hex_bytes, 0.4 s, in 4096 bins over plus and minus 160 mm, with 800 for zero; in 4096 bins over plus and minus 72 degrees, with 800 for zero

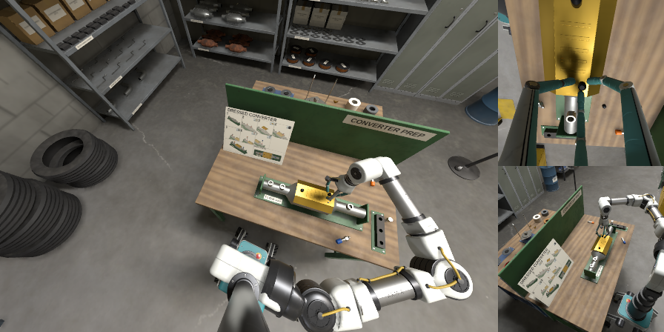R 418 842 264, -1 100 0, 68 0 73, 26, tips 0 -20 199, 17 10 199, -16 9 199. Base. Camera 993, 0 89 46, 100 1 0

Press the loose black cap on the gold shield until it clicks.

80280E7467FD7FB800D3F80080E80180D80B80D800800800800800800
